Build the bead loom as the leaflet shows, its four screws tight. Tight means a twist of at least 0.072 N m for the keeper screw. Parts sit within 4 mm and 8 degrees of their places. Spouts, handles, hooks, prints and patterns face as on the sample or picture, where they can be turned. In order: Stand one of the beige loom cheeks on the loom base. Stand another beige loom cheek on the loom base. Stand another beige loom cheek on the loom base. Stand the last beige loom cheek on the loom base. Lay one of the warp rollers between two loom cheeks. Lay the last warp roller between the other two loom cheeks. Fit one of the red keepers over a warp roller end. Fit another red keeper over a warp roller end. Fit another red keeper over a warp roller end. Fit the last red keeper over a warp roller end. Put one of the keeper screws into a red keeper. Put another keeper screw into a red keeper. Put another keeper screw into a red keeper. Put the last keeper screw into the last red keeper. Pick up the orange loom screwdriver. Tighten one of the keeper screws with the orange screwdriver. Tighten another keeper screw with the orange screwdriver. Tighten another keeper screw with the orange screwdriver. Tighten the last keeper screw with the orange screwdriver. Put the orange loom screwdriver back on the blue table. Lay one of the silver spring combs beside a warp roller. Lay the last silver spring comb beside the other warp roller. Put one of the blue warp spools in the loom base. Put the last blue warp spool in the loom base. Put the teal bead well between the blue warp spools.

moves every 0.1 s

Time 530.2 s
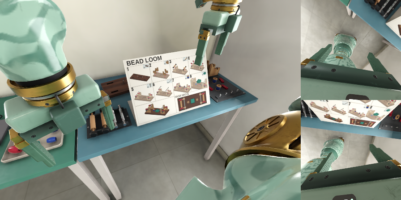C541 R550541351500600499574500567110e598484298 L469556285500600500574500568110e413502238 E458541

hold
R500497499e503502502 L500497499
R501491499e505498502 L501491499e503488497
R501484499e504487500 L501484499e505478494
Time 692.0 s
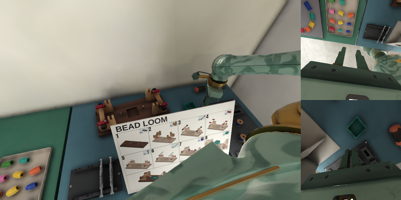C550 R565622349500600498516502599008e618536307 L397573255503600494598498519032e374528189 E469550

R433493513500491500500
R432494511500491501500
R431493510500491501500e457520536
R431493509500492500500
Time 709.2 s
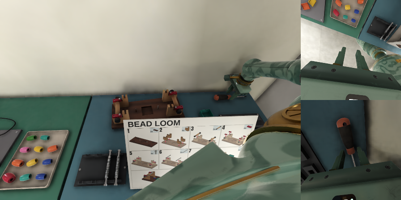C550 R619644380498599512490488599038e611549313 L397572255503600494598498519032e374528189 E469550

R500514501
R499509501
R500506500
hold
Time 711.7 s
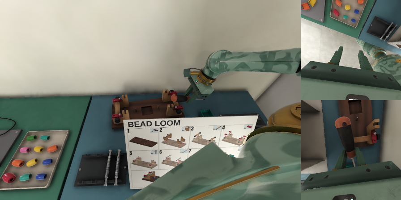C550 R542615348467594497472493596027e616539310 L397572255503600494598498519048e374528189 E469550

R433476471495492511500e480513521
R433476471494493511500
R433475472494493510500
R434476472494493510500
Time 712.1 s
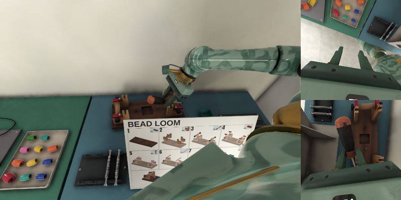C550 R518607337456589487464495593027e606545320 L397572255503600494598498519048e374528189 E469550

R434476471494493510500
R434476471494494510500 L504497504500499499500
R434476472495494509500 L510494513501497496500
R435476473495494508500 L520490528502492489500
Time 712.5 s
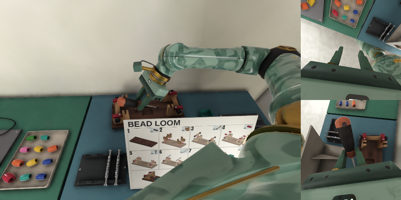C550 R487596324446580474455498589027e589552330 L399571257505600495598496521048e373528192 E469550

R435476473495495508500e445507520 L532485543505484479500
R435477473495495507500 L540481554508478471500
R435478472495496506500 L544478560513475467500
R439479473496497505500 L541479559514476469500
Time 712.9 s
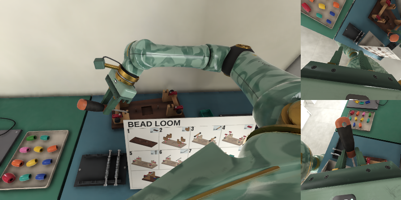C550 R463588314442574466449500586027e564554337 L412565274535593507585465540048e373529203 E469550

R445481477 L536482552514479475500
R457486483 L528487540510486484500
R471492488 L520494526506493492500
R485496494 L512498514
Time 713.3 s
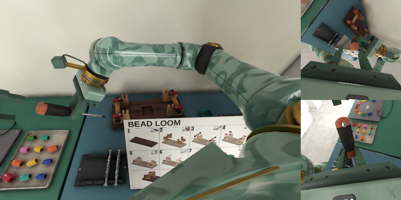C550 R442581304441571463447500585027e545553337 L426559295556576533557435550048e374533209 E469550

R494498498 L505500505
hold
hold
hold
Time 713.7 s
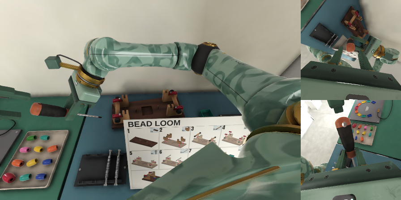C550 R440581304440571463447500585027e543553337 L427559297557575534557435550048e374533210 E469550

L501500500
R501499500
R502499500
hold
R501500500
hold
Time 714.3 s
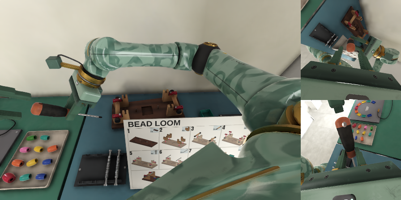C550 R440581304440571463447500585027e544553337 L427559297557575534557435550048e374533210 E469550

hold
L503503501
L507509504
L513518508500500499500
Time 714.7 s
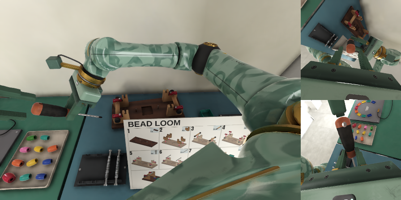C550 R440581304440571463447500585027e544553337 L429562298557575534557435550048e374534212 E469550

L518524510
L520526511
L519523510
L514516507
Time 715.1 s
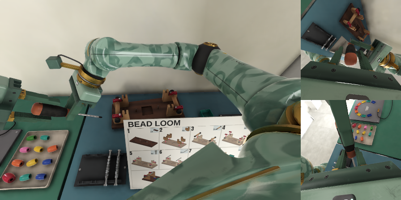C550 R440581304440571463447500585027e544553337 L436572303557575534556434550048e375539217 E469550

L508510503
L503504501
hold
hold
L500500500500500500460
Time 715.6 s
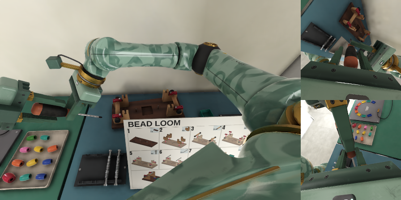C550 R440581304440571463447500585027e544553337 L437574303557575534556434550048e376540219 E469550

L500500499500500500460
L501499499500500500460
L501499499500500500490
L501499500500501500490
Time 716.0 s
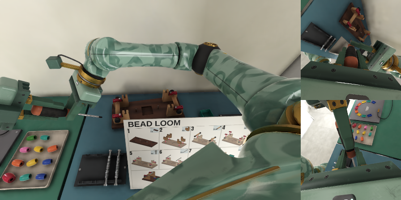C550 R440581304440571463447500585027e544553337 L437574303557575534556434550029e376540219 E469550

L501500500500501500490
hold
hold
L500499499
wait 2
R500500500500499500517
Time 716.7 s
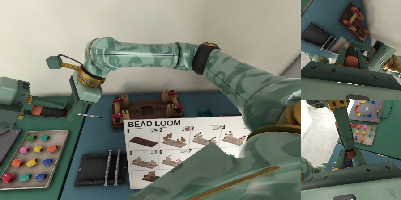C550 R440581304440571463448500585027e544553337 L437574303557575534556434550029e376540219 E469550

hold
hold
R501499499
R502498499
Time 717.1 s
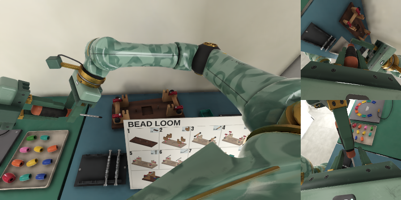C550 R440581304440571463447500585044e544553337 L437574303557575533557434550029e376540219 E469550

R506493503
R512486507
R520476511
R527467514
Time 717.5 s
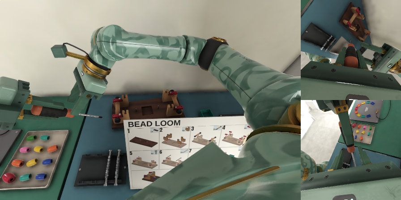C550 R446574307440571463447500585044e548550338 L437574303557575533557434550029e376540219 E469550

R534456518
R539447520500500500500
R541441520
R541441519
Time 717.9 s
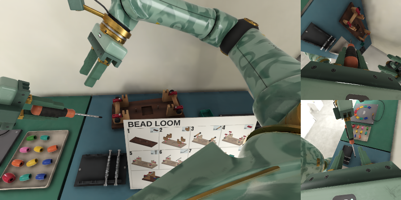C550 R462552316440571463447499585044e562538340 L437574303557575534557434550029e376540219 E469550

R537446518
R531454516
R523466511
R515478506
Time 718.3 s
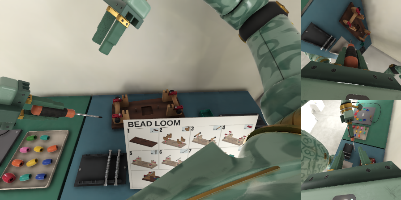C550 R474535322440571463447500585044e571529338 L437574303557575534557434550029e376540219 E469550

R507489503
hold
hold
R500500499
hold
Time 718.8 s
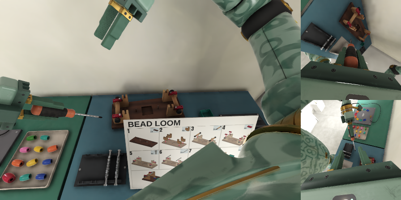C550 R475533322440571463447500585044e572528338 L437574303557575533557434550029e376540219 E469550

hold
hold
R500500499
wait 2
R500499499
hold
B499498496
B497493483
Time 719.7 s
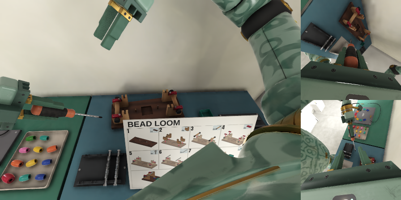C550 R474533322440571463447500585044e572527338 L437574303557575534556434550029e376540219 E469550

B495486465
L504499500 B492479448
B489475437
B488473433
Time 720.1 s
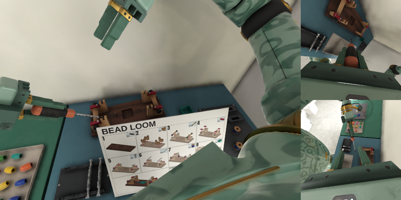C551 R474533322440571463447500585044e567527339 L437574303557575533557434550029e374540215 E469550

B489475437
B491478447
B494484461
B497492479
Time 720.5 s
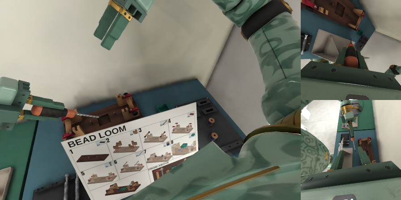C550 R474533322440571463447500585044e571528338 L437574303557575533557435550029e375540219 E469550

B499495488
B499491480
B499483462
B498476445
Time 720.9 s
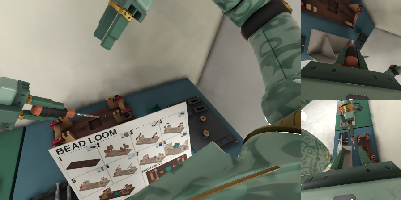C550 R475533322440571463447500585044e570527339 L438574303558574534556434550029e376540216 E469550

B497472436
B496471434
B497474440
B498479452
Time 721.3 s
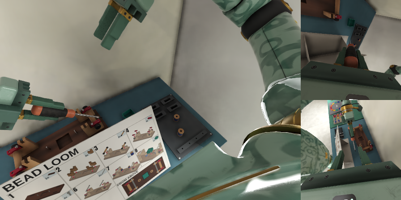C550 R474533322440571463447500585044e571527338 L437574303557575533557435550029e375540219 E469550

B499486468
hold
hold
hold
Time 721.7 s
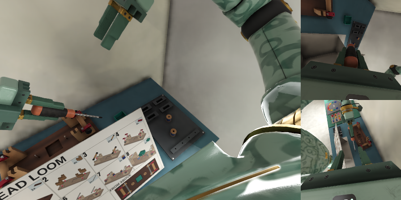C550 R474533322440571463447500585044e572528338 L437574303557575533557435550029e376540219 E469550

hold
hold
hold
hold
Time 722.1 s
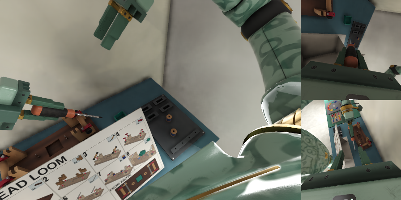C550 R474533322440571463447500585044e572527338 L437574303557575533557434550029e376540219 E469550

hold
hold
hold
hold
